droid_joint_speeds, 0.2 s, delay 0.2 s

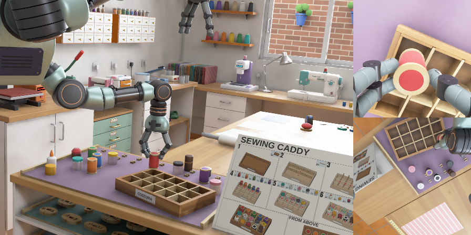R joints 108 -22 7 7 -113 -66, 625 2 1413, 0 0 -100, 0 100 0, 126, tips 0 -75 146, 12 74 147, -12 74 147. L joints 34 -10 64 -9 -98 132, 587 149 962, -1 0 -100, 61 -79 -1, 30, tips 0 24 145, 12 -23 146, -12 -22 146. Torso joints 882. Base. Camera -165 -1189 1436, 52 83 -21, 86 -51 7

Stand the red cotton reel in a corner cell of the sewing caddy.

[0.00, 0.00, 0.01, 0.00, 0.00, 0.00, 0.00, 0.000, 0.000, 0.000, 0.000, 0.000, 0.000, 0.000, 0.000, 0.000, 0.00, 0.00, -0.01, 0.00, 0.01, 0.00, 0.88, 0.000, 0.000, 0.000, 0.000, 0.000, 0.000, 0.000, 0.000, 0.000, 0.000, 0.000, 0.000, 0.00]
